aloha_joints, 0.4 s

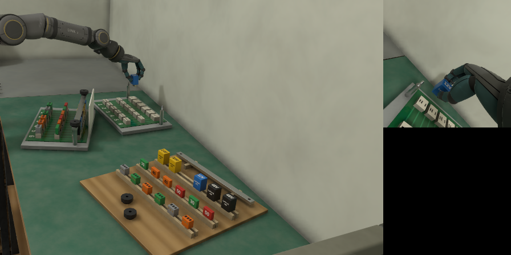R joints -26 63 -13 43 -10 25 27, 729 223 113, 26 2 -96, 96 9 26, 18, tips 12 24 105, 20 55 105, 5 55 105. Torso joints 502. Base. Camera 186 -1225 590, 45 80 -39, 89 -45 11
[-0.453, 1.094, -0.232, 0.753, -0.168, 0.436, 0.471, 0.23, 0.012, 0.024, 0.105, 0.020, 0.055, 0.105, 0.005, 0.055, 0.105, 0.502, 0.000, 0.000, 0.000]

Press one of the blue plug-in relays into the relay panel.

[-0.416, 1.159, -0.172, 0.729, -0.147, 0.432, 0.415, 0.04, 0.013, 0.035, 0.102, 0.019, 0.050, 0.104, 0.005, 0.050, 0.103, 0.502, 0.000, 0.000, 0.000]
